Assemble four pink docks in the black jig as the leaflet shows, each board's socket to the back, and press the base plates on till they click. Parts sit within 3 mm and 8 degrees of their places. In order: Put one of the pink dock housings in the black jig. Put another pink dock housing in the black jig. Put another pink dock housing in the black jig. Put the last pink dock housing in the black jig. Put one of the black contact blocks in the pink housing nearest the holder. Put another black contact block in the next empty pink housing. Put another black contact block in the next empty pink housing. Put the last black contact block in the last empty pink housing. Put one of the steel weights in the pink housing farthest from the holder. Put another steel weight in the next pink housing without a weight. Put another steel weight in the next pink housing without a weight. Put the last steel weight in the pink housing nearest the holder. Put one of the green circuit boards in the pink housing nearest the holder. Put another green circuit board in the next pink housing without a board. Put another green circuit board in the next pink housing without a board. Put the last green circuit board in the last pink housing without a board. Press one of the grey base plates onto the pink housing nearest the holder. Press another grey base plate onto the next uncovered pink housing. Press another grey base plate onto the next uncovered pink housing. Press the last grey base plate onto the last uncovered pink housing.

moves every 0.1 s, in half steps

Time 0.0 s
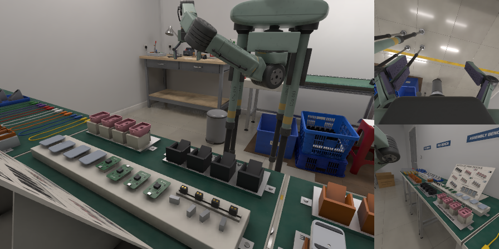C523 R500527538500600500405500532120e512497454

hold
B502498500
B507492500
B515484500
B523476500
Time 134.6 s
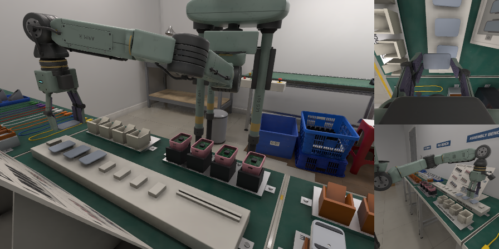C523 R414556387499600499449499414064e503509378

R624502487
R626502488
R623500488
R626500488
R626502488503502497500
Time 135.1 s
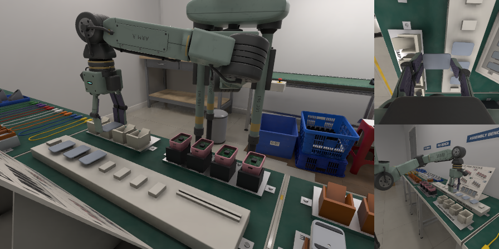C523 R447555384499600499448499414064e535510370

R627502487
R624500487
R624500487501500499500e628500526
R621502487e627490539
R611502489e615494544
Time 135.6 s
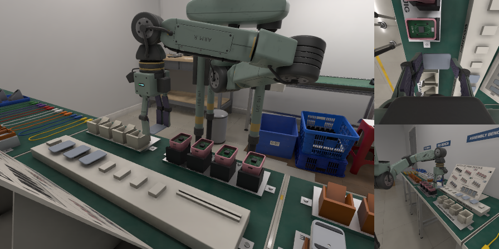C523 R480556380499600499448499415064e569511375

R589504492e585510535
R566506493
R539508496
R518510498
R507508498
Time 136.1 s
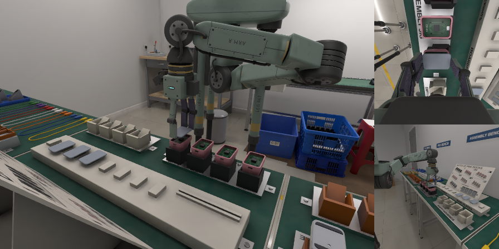C523 R496557379500600500448500415064e584514381

hold
hold
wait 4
R497508503
R494516503
R496518502
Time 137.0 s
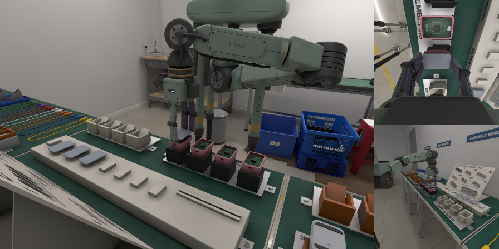C523 R495559379500600500448500415064e584515380

R499516501
R500514500
R500512500
R500516500
R500522500
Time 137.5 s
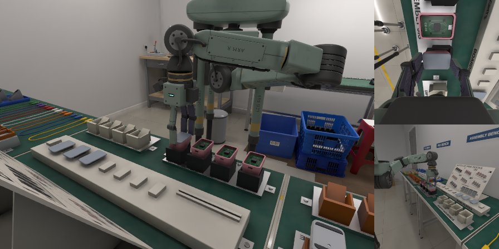C523 R495562379500600500448500415064e584516380

R500526500
R500530500
hold
hold
R500514500
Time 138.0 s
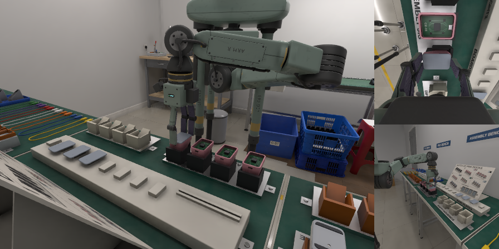C523 R495562379500600500448500415064e584516380

R500502500500502500510
R500500500500500500509
R500498500500500500500
R500498500
R499496499
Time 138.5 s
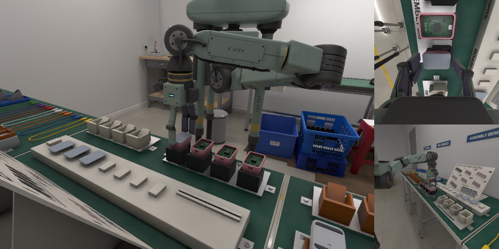C523 R495562379500600500447500415073e584516380

R490486499
R473476500
R436478501
R401486501500502500500
R381494502
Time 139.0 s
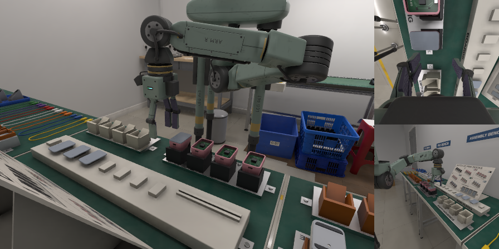C523 R479557379500600500447500415073e572511375

R374498501500502500500
R371500501
R371502501499502501500
R371502501
R371500501500504503500
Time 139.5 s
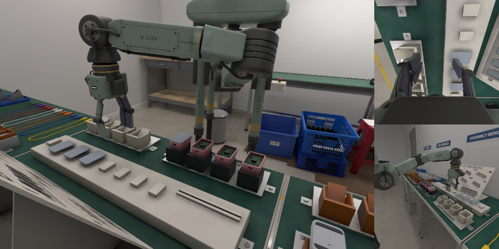C523 R446557380501600500446501416073e538508370

R373500499
R373502499
R377504500499502501500
R385504500
R411514499497502503500
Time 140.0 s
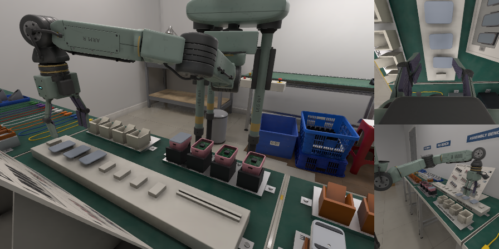C523 R414557380501600501444501417073e505509377

R438524500
R467524497
R487520499
R499512499
hold
